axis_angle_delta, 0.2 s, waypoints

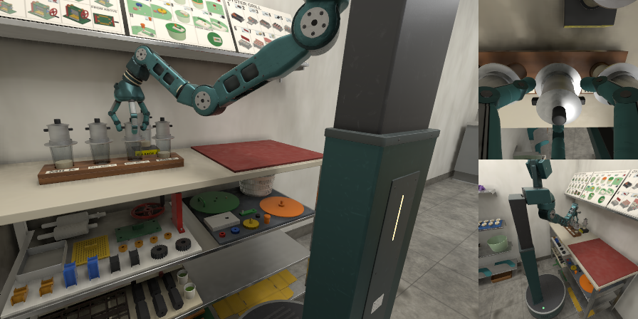R 548 360 147, 0 0 -100, -53 -85 0, 72, tips 0 -44 152, 38 22 152, -38 22 153. Base. Camera -342 496 266, 80 -54 -26, -55 -84 3

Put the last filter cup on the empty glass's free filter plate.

position: 0.0 0.0 1.4; gripper: 7.2; thumb: 0.0 0.0 0.1; index: 0.0 0.0 0.0; middle: 0.0 0.0 0.0
base: 0.0 0.0 0.0
